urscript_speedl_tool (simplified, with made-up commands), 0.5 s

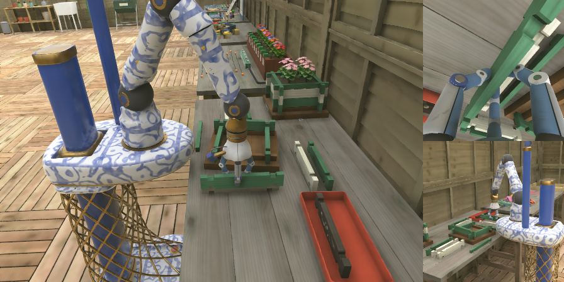R 53 577 763, 0 100 -1, 1 1 100, 27, tips 0 -12 147, 21 15 147, -21 16 147. Base. Camera 661, -3 49 87, 100 5 0

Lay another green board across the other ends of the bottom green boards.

speedl(in_tool([-0.012, 0.193, -0.106, -0.01, 0.00, 0.13]), a=5)
rq_move(233)
set_thumb([0.000, 0.000, 0.000])
set_index([0.000, 0.000, 0.000])
set_middle([0.000, 0.000, 0.000])
set_base([0.000, 0.000, 0.000])
